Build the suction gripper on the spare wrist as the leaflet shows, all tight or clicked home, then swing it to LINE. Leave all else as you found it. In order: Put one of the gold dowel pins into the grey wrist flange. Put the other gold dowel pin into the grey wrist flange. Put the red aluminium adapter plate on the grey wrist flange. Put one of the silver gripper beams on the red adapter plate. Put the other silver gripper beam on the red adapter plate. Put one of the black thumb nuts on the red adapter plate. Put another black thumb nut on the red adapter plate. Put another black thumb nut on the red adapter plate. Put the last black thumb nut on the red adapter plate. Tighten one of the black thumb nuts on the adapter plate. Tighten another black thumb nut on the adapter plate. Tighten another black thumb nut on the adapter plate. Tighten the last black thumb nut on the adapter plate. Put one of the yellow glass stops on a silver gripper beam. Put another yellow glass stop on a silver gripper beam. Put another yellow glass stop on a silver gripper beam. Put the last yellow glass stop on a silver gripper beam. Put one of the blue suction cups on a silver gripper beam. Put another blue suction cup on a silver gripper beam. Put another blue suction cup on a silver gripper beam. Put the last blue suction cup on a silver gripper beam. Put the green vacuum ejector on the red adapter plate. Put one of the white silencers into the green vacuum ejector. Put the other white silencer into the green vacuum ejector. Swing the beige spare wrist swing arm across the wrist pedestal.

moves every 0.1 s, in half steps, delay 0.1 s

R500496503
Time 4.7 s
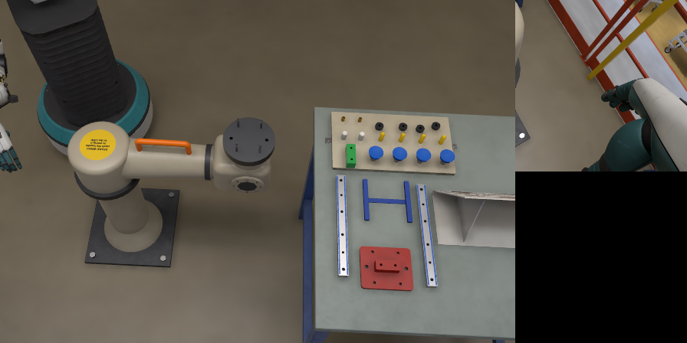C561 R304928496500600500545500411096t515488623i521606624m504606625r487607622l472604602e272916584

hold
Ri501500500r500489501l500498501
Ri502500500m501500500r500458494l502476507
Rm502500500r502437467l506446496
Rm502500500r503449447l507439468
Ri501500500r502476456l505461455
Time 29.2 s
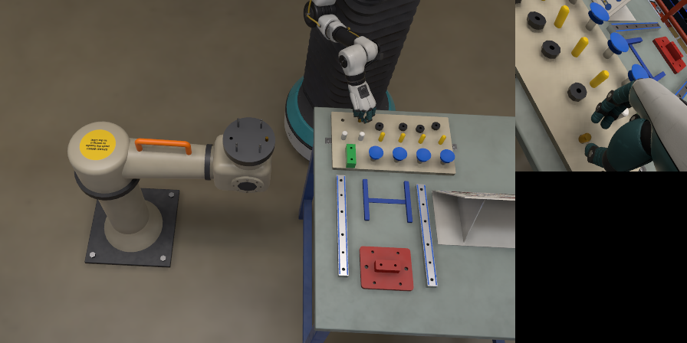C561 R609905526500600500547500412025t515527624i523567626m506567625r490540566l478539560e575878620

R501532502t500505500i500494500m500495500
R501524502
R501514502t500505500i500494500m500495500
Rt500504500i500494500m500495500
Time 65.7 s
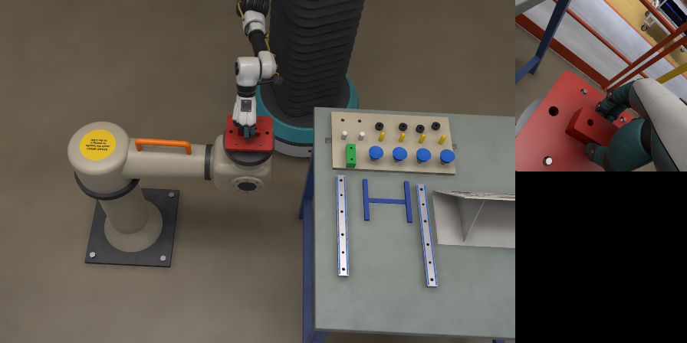C561 R511901506500600499496499400025t515527624i524568625m506568625r490543556l478542550e513861611

R501498504500500500500
hold
hold
R501492504
R501488504
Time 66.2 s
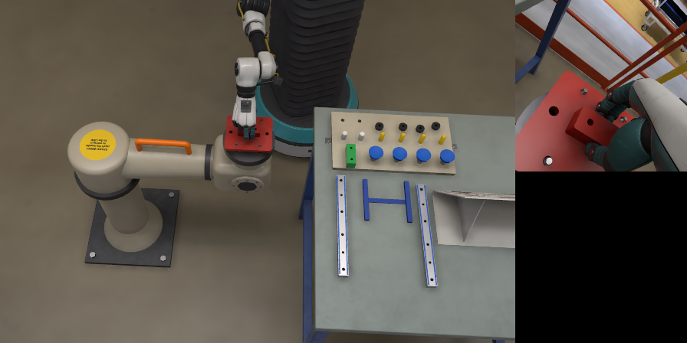C561 R511901506500600499496499400025t515528624i524568625m506568625r490543556l478542550e514861611

R500484503
R501476502
hold
hold
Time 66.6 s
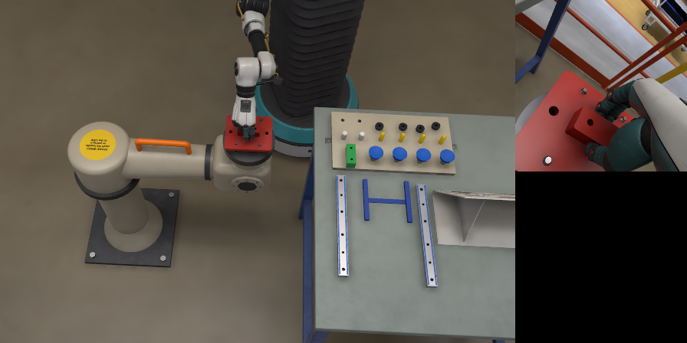C561 R511900507500600500496500400025t515527624i524568625m506568625r490543556l478542550e513861611

hold
hold
R503492503
R503496503
R503500503
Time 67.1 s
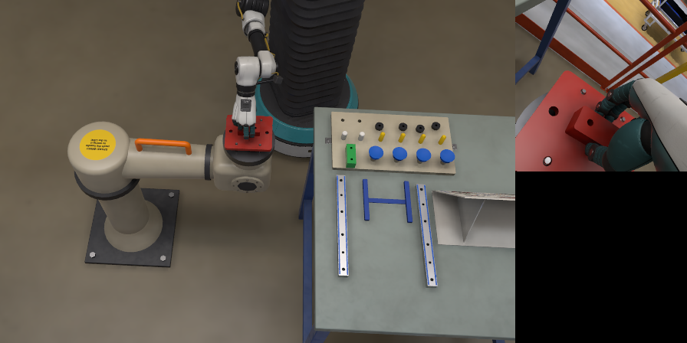C561 R511900507500600500496500400025t515527624i524568625m506568625r490543556l478542550e513861611

R503502503
hold
hold
hold
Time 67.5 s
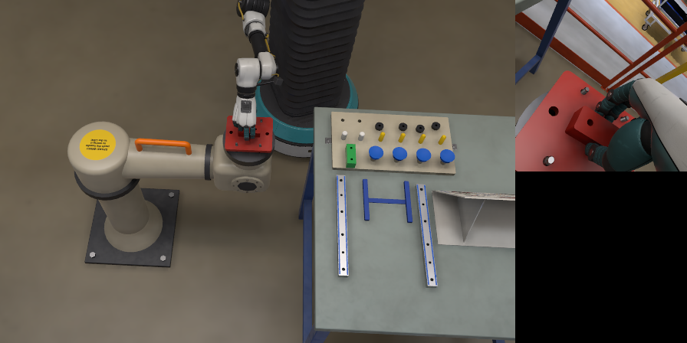C561 R511902507500600500496500400025t515527624i524568625m506568625r490543556l478542550e514862611

R501500504
R500508503
R501512504
R501506502
R503500503
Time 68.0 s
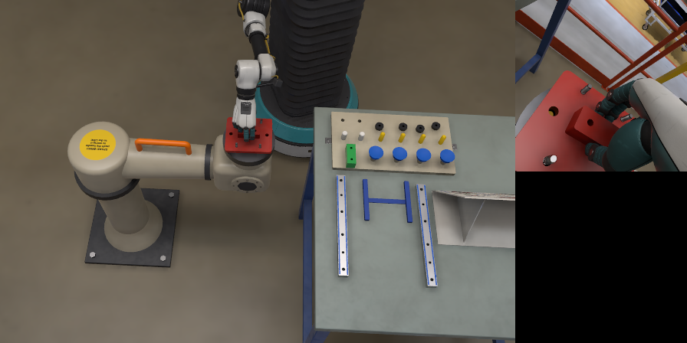C561 R511905507500600500496500400025t515527624i524568625m506568625r490543556l478542550e514862612

hold
R503490503
hold
hold
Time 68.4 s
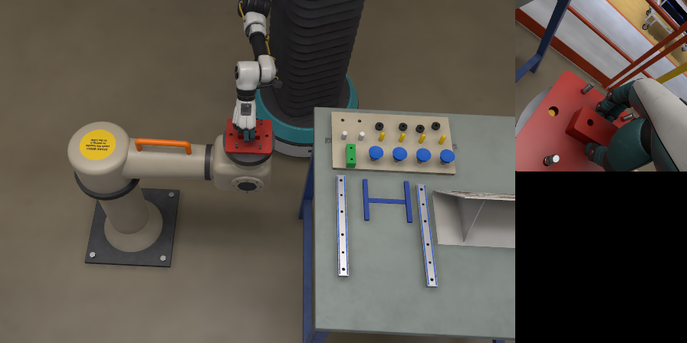C561 R511906507500600500496500400025t515527624i524568625m506568625r490543556l478542550e515862612

R501498502
R501504502
R501508502
R503506503
hold
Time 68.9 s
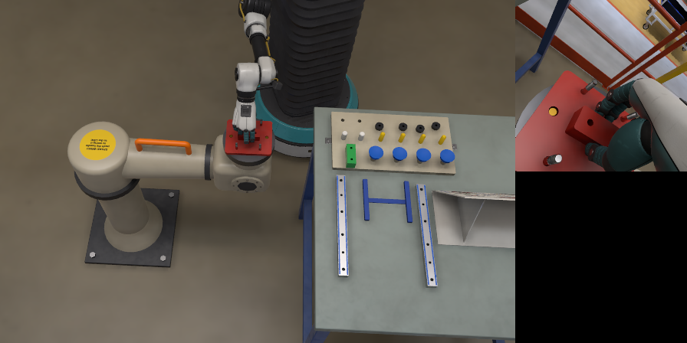C561 R511909507500600500496500400025t515527624i524568625m506568625r490543556l478542550e515862612

hold
R500492503
hold
hold
R501496502t501519494i498490497m500490496
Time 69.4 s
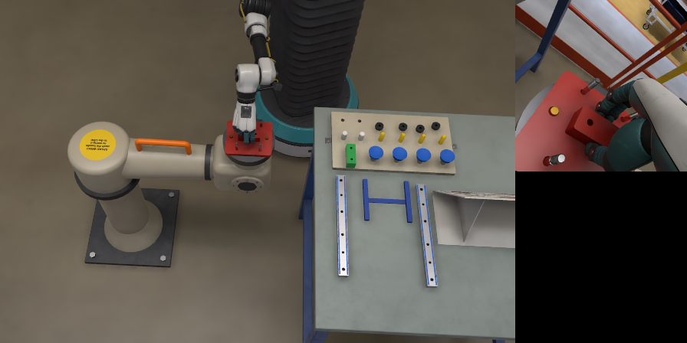C561 R511909506500600500496500400025t515527624i524568625m506568625r490543556l478542550e516862611

Rt499500500i500499500m500499500
Rt500498500i500502500m500502500
Rt500497500i500504500m500504500
Rt500493500i500508500m500508500r500499502l500499501
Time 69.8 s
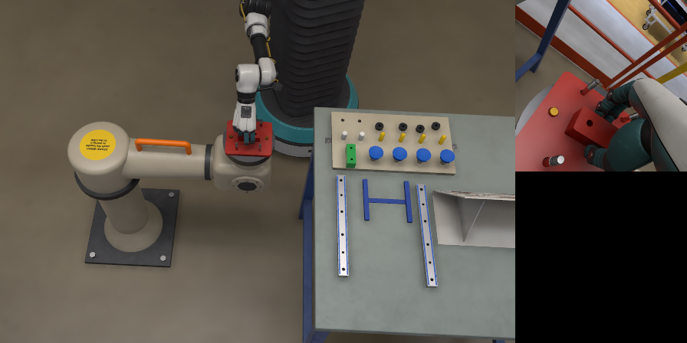C561 R511909506500600499496499400031t515524624i524570625m507570625r490543556l478542550e516862611

Rt500493500i500506500m500506500r500497503l501498505
Rt500496500i500502500m500502500r500498506l500499504
Rr500499504l501498504
Rt500501500r500500502l500499504
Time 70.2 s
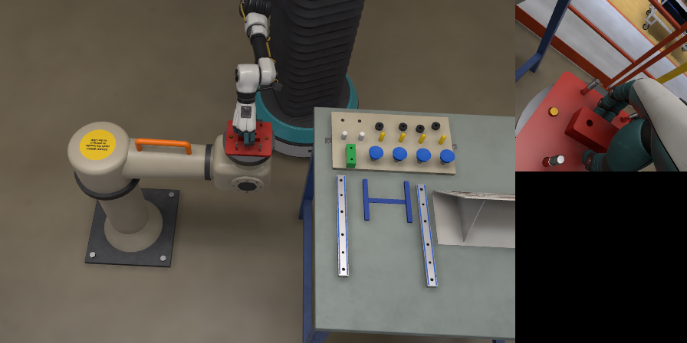C561 R511909506500600499496499400041t515518624i524575625m507575625r490541561l478540555e516862611

Rr500500502l501499504
R503484503l500500503
R503464503r500500502
R491446511501490502500i500501500m500501500r500500502l500500501
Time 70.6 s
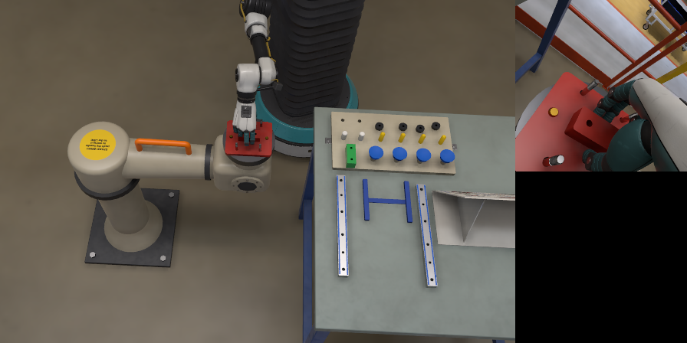C561 R511907506500600499496499400040t515519624i524574625m507574625r490541563l478539559e515862611

R474440525500470500500r500500502
R456442541500448500500t500499500i500502500m500502500r500500502
R444450554500430500500i500501500
R438454562502420499500t500498500i500502500m500502500
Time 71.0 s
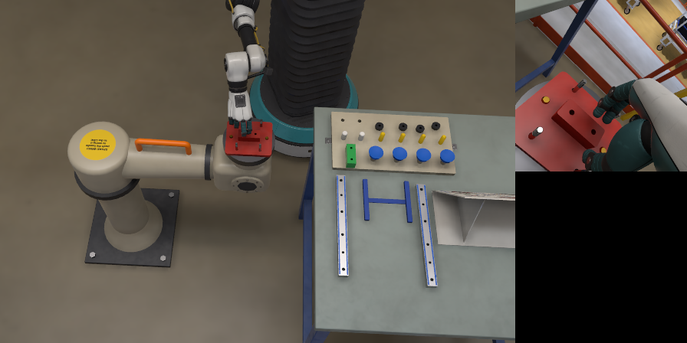C561 R504896513499600499527500404042t515519624i524576625m507576625r490540566l479539559e498856616

R435458565502418499500t500498500i500501500
R438458560502422499500
R457468543500444497500
R477480525500466497500
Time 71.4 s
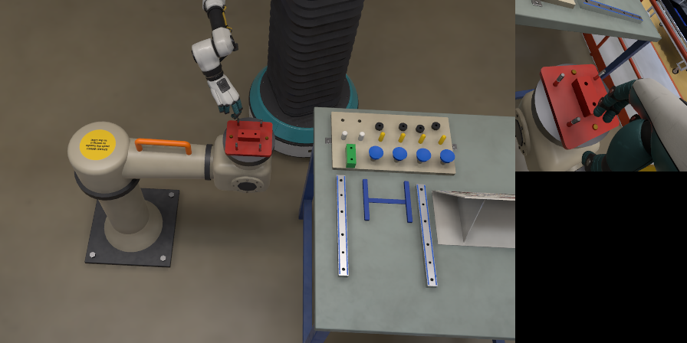C561 R492889524499600499570500428045t515517624i524577625m507577625r490540566l479539559e480841619

R492490512502484499500
R498494504
hold
hold
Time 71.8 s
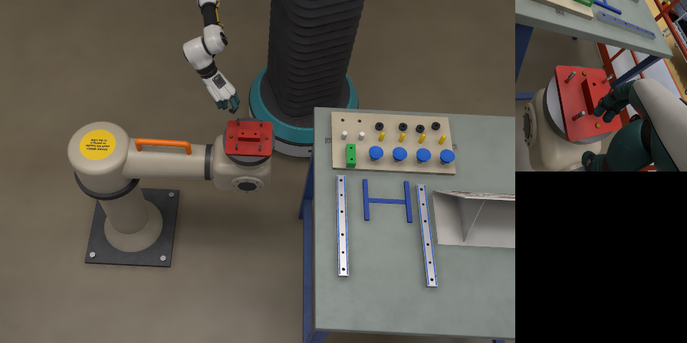C561 R491889525500600500575500433045t515517624i524577625m507577625r490540566l479539559e479840619

hold
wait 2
B504499505
B510498512
B516496520
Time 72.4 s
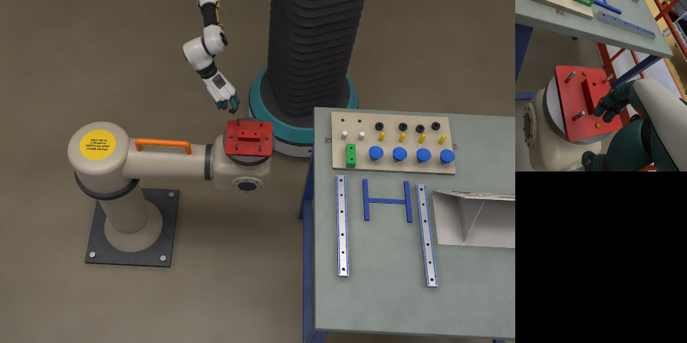C561 R492888524500600500575500434045t515517624i524577625m507577625r490540566l479539559e480840615

B523495528
B529494536
B534493543
B538493548
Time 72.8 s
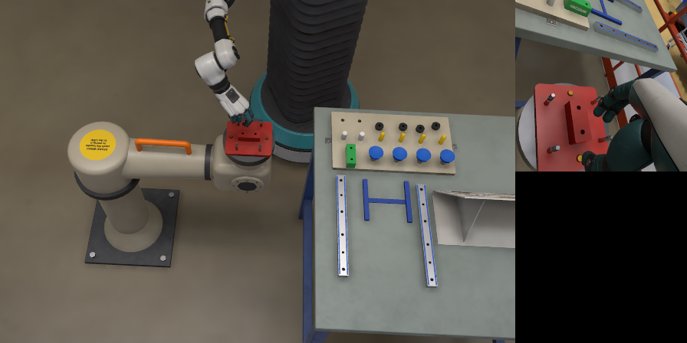C561 R508889505500600500581500441045t515517624i524577625m507577625r490540566l479539559e489840593

B543492553
B546492556
B548491559
B549491561
